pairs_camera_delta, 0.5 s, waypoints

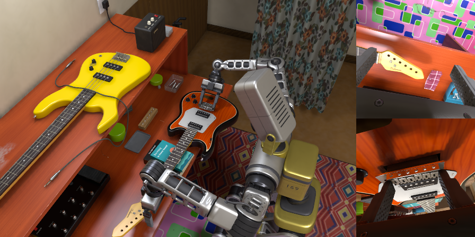R 155 -78 1826, -27 95 15, 89 30 -33, 65. L -67 301 1156, 3 68 73, -39 68 -62, 110. Base. Camera 1368, -3 -68 -73

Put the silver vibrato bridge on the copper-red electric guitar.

R: position x=+0 y=+7 z=+7 rotation rx=-0.1 ry=+0.0 rz=+0.0 grip=-10 | L: position x=+0 y=+0 z=+0 | base forward=+0 left=+0 turn_left=+0.0
